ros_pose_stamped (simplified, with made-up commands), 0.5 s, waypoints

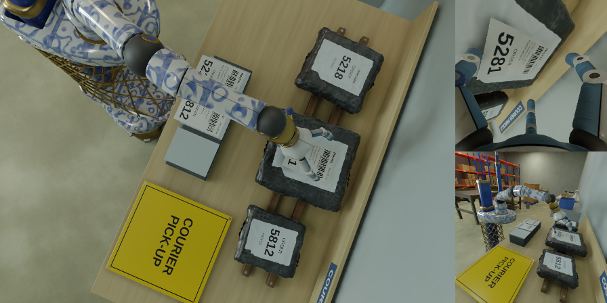R 823 -172 991, 61 1 -79, 79 2 61, 135, tips 0 -87 140, 60 35 147, -60 35 147. Base. Camera 629 -369 1962, -3 12 -99, 93 36 1
pose: {position: {x: 0.8227, y: -0.1723, z: 0.9906}, orientation: {x: 0.662, y: 0.677, z: 0.229, w: 0.226}}
gripper: {position: 0.1345}
thumb: {thumb_x: 0.0000, thumb_y: -0.0870, thumb_z: 0.1400}
index: {index_x: 0.0599, index_y: 0.0346, index_z: 0.1474}
middle: {middle_x: -0.0603, middle_y: 0.0346, middle_z: 0.1472}
base: {forward: 0.0000, left: 0.0000, turn_left: 0.000}

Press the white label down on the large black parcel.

pose: {position: {x: 0.8131, y: -0.1723, z: 0.9940}, orientation: {x: 0.662, y: 0.677, z: 0.229, w: 0.227}}
gripper: {position: 0.1421}
thumb: {thumb_x: 0.0000, thumb_y: -0.0824, thumb_z: 0.1461}
index: {index_x: 0.0707, index_y: 0.0406, index_z: 0.1464}
middle: {middle_x: -0.0712, middle_y: 0.0408, middle_z: 0.1462}
